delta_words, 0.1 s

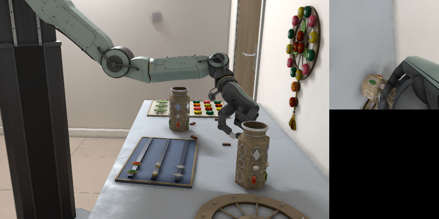R 201 327 832, -40 56 -73, 92 27 -30, 3, tips 22 40 129, 24 70 131, 8 54 76, -14 51 68. Camera 431, 0 29 96, 100 -1 0

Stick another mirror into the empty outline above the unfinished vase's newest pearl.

R right 17 up 5 near 5 tipnear 5 ccw 6 tipleft 5 close 3t501507497i501494497m500500500r500499500
